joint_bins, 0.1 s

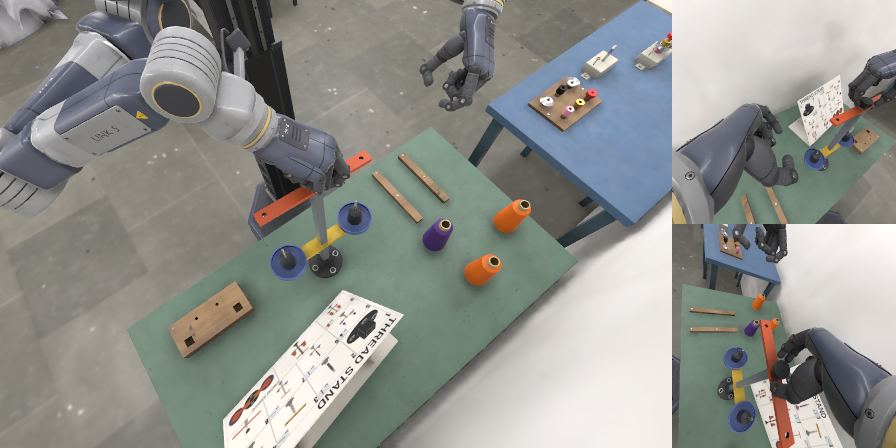R joints 61 85 -65 116 93 -78 5, 411 -147 452, -1 0 -100, 64 76 -1, 39, tips 15 20 124, 24 74 125, 6 74 126, -9 40 64, -22 39 58. L joints 62 63 -59 119 85 -77 45, 414 106 463, -16 -60 -79, -96 26 0, 23, tips 17 -20 107, 17 -73 108, 6 -44 74, -10 -40 66, -21 -39 60. Torso joints 692. Base. Camera 657 -282 900, -33 23 -92, 61 79 -1

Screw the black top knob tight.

119 125 130 110 147 115 83 105 128 128 128 128 128 128 128 128 128 128 128 129 128 128 128 128 129 129 128 129 128 128 61 128 128 128 128 128 128 128 128 128 128 128 128 128 128 128 127 128 128 128
